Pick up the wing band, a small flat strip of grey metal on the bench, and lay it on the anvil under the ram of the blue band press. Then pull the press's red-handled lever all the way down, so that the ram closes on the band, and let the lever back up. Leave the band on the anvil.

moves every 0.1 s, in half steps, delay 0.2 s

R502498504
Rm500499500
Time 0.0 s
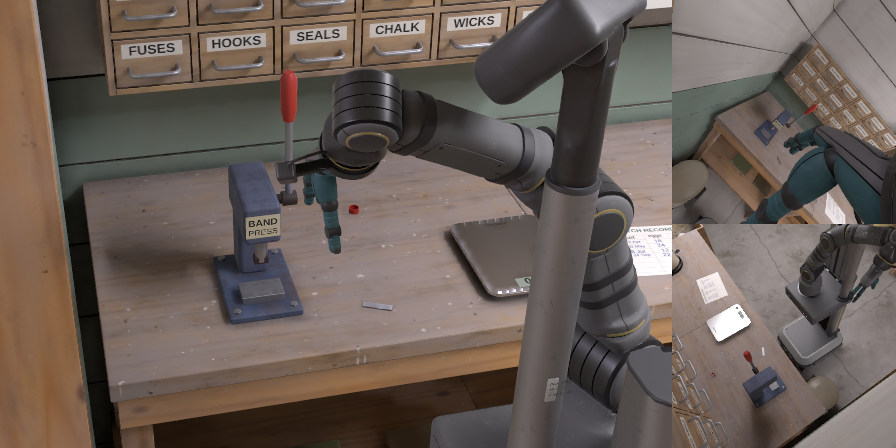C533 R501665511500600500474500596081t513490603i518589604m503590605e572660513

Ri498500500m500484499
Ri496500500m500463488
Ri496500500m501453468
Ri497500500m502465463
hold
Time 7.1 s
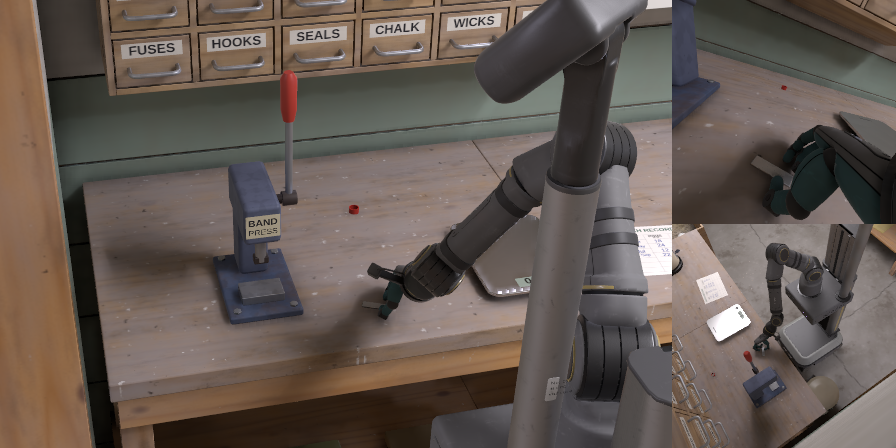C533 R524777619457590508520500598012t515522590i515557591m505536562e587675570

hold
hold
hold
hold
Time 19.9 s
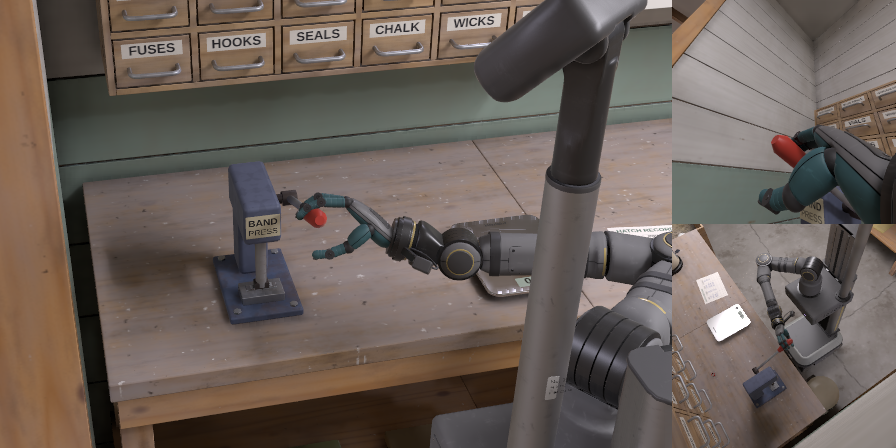C533 R496721588409530473460423550048t513511605i518573605m503571605e627726579

R491430537471502492500i499484498m500490498
R490412555465502491500m500495499
R487408567461502489500i500495499m500498499
R486414577461502489500i500497500m500500499
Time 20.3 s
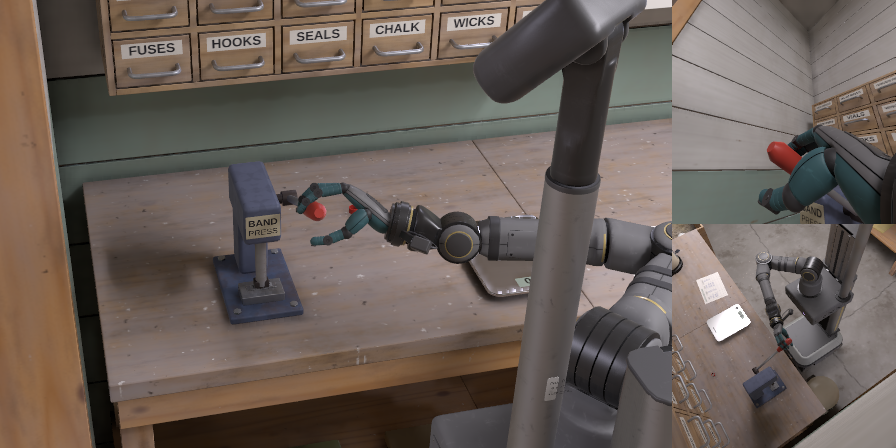C533 R494713591410531469456432559036t513511605i517559605m504561604e625717580

R483422585461502491500i500499500m500502500
R480432593461502491500i499500500m500503500
R478440601459502491500i500501500m499503500
R478452597461502491500i500501500m499503500
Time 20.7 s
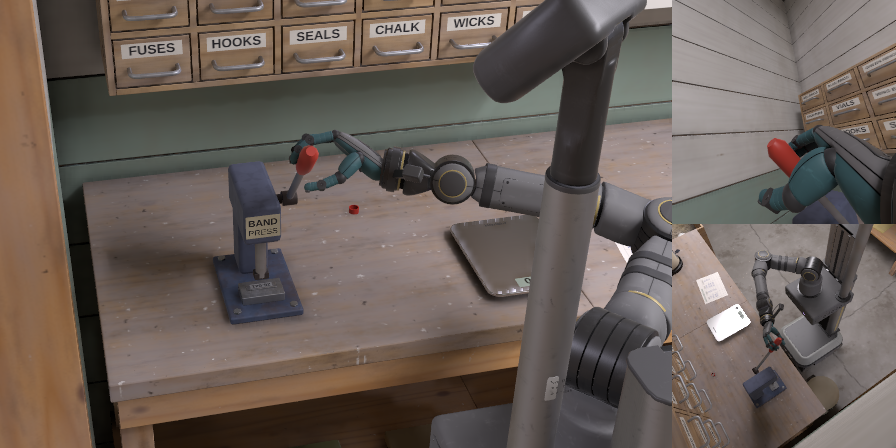C533 R491698604412529462453450573037t513511605i517560605m504562604e618714584

R479464587467502491500i500501500m500503501
R482476571472502494500t500497500i500504500m500506501
R487484557480502496500t500491500i500510500m501511501
R490490545484502497500t500486500i500517500m500515500
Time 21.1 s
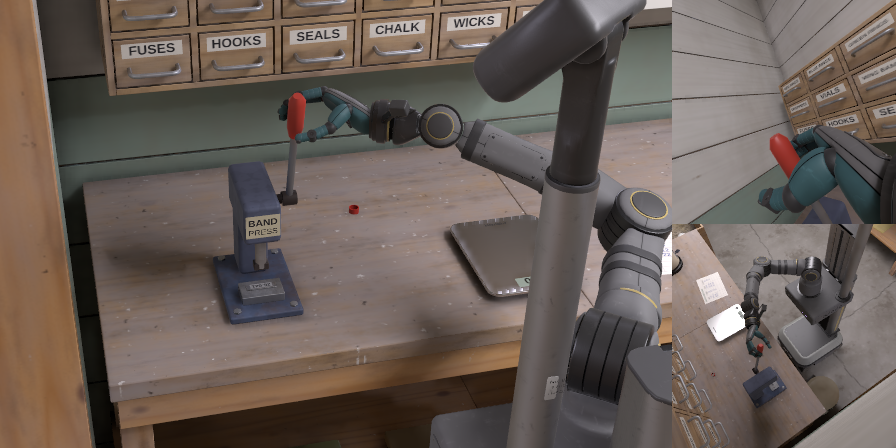C533 R487690620414525456450470582042t513511605i517565605m503566605e607712587

R491492535488500497500t500483499i501522498m500517500
R494492530t500486499i501519496m500514500
R496492528496500500500i501512496
R510490531i500501500
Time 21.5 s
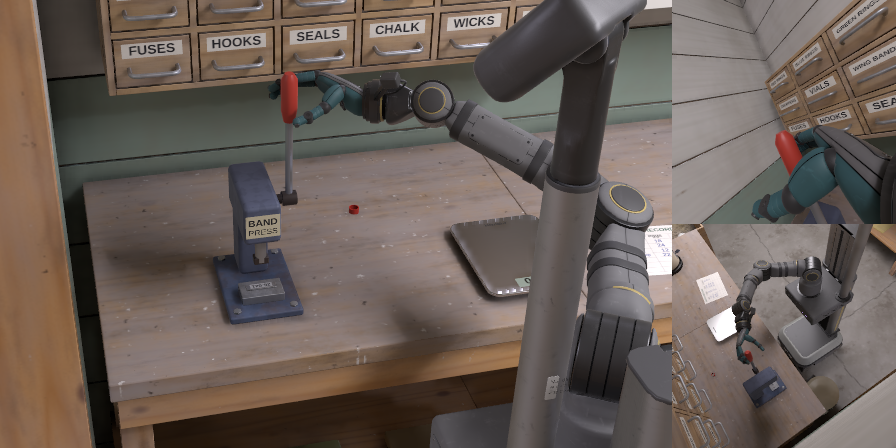C533 R485689627414523454450479584078t513495604i518588604m503584606e601712588

R529486534i500497501
R557482541t500499500e510510501
R581478547e522510498
R592476550e524508498
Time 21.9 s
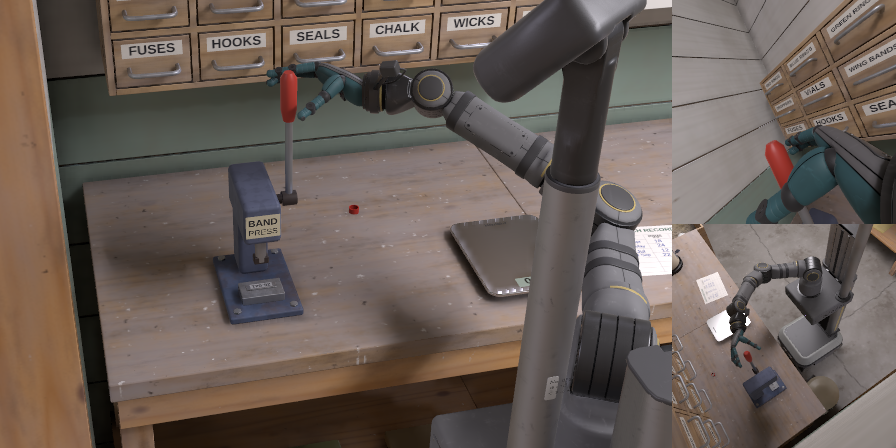C533 R487687633414522454450480584081t513490603i518591603m503589606e600712588

R590476547e522504496
R577480540
R556484531
R535490519
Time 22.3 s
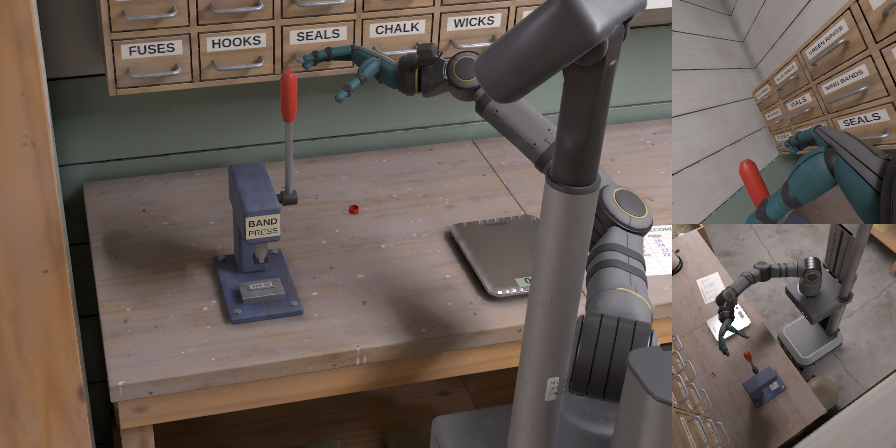C533 R503683641414522455450480584081t513489603i518590604m503590606e604713588

R517494507
hold
R502498500
hold
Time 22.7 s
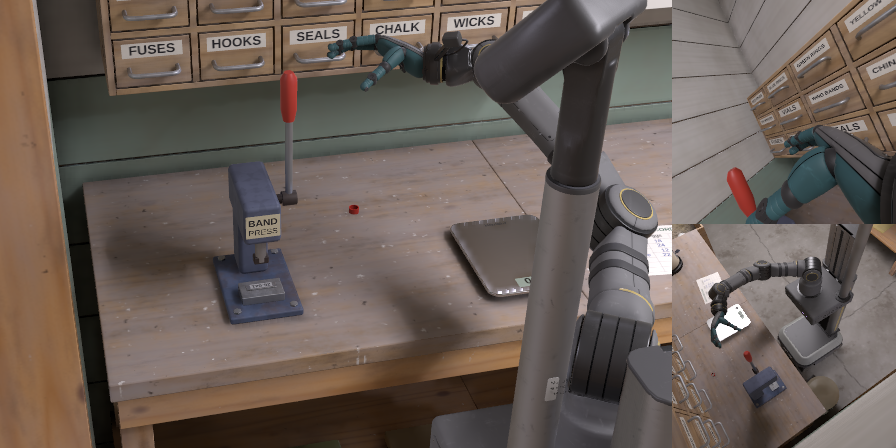C533 R509681644414522454450480584081t513489603i518590604m503590606e605713588

hold
hold
hold
hold
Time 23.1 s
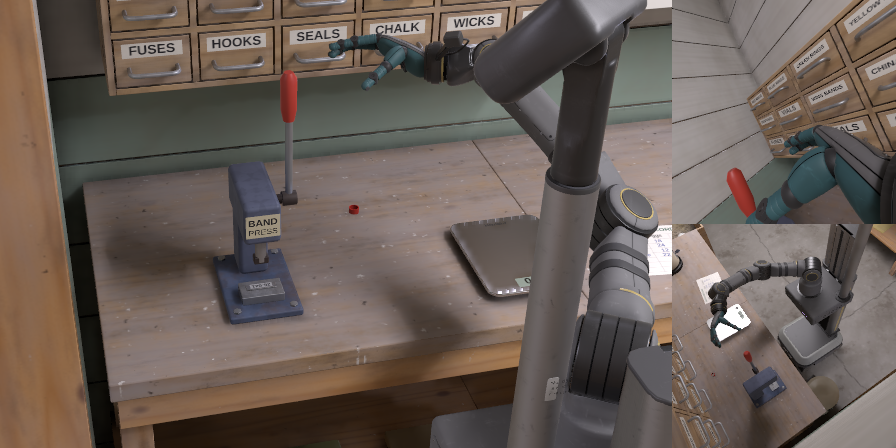C533 R509681644414522454450480584081t513489603i518590604m503590606e604713588

hold
hold
hold
hold
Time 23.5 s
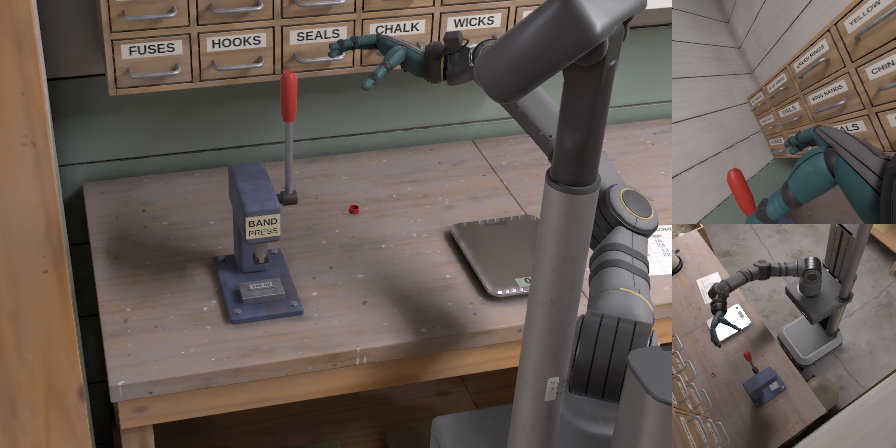C533 R509681644414522454450480584081t513489603i518590604m503590606e604713588

done
